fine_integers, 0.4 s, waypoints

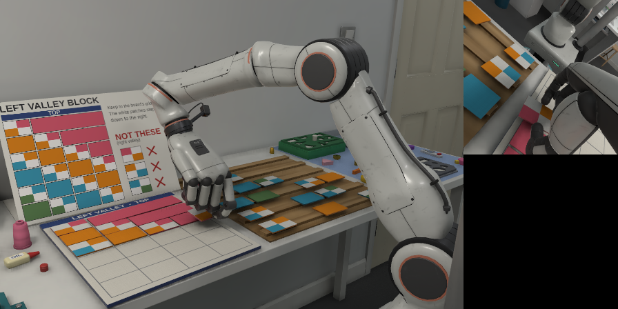R 549 105 34, 10 -1 -100, -99 -12 -10, 26, tips 23 33 155, 24 97 157, 9 64 92, -14 60 82, -31 59 74. Base. Camera -243 666 479, 75 -60 -30, -62 -78 2
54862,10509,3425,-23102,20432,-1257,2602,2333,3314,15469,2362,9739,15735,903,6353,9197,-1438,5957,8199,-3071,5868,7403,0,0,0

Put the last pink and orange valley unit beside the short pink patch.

53778,12818,2984,-21711,21731,-1029,1073,2345,3709,15348,2432,9279,15592,904,6288,9226,-1420,5912,8218,-2989,5821,7431,-4,4,0
